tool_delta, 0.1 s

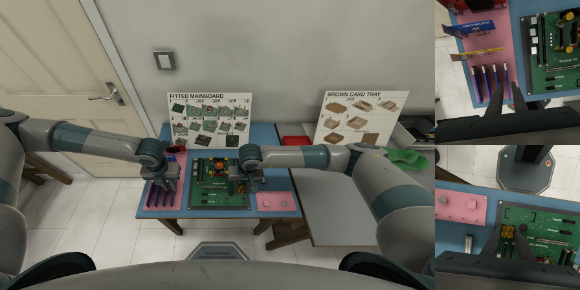R 106 684 282, 0 100 0, -100 0 -1, 38. L -200 644 272, 0 100 0, 100 0 1, 22. Base. Head 0 52. Camera 721, 0 79 61, 100 0 0

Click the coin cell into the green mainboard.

R503489477500500500500 L500500500
